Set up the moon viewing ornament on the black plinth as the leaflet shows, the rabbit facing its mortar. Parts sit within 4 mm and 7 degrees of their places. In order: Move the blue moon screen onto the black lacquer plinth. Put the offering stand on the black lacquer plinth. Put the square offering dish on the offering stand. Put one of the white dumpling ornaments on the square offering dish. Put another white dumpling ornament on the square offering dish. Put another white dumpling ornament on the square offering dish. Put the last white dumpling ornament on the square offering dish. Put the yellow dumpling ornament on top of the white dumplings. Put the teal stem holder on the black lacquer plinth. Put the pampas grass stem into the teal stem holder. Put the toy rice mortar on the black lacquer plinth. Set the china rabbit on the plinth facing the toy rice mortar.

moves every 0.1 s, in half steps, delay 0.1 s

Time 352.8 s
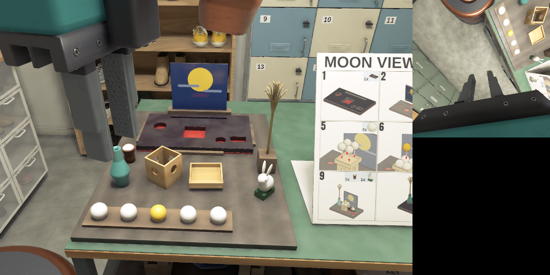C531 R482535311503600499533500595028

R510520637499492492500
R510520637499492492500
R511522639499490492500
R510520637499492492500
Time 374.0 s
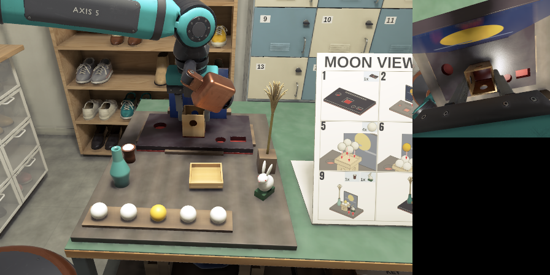C531 R492590419501599513600500496052

R498510499
R497510500
R498512499
hold
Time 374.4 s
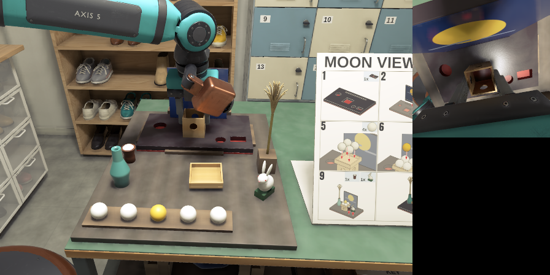C531 R492592419501599513600500496052

R497504498
hold
hold
R497500500500500500521
hold
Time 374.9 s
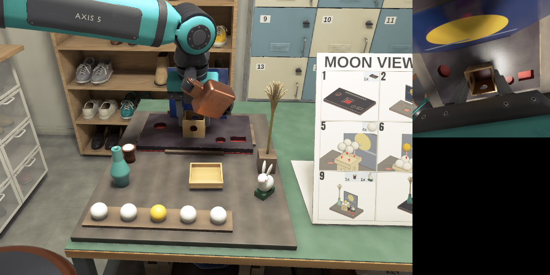C531 R492593419501599513600500496052

hold
hold
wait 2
R498482496500500500511
R497466493
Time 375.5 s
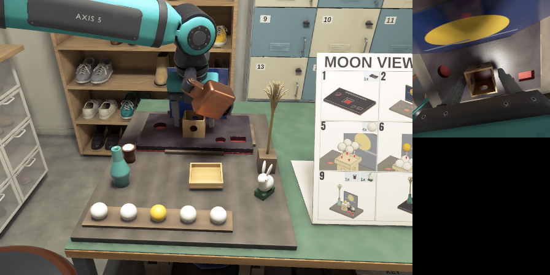C531 R492593419501599513600500496073

R499448484
R501442474
R507444446500498500500
R512454418
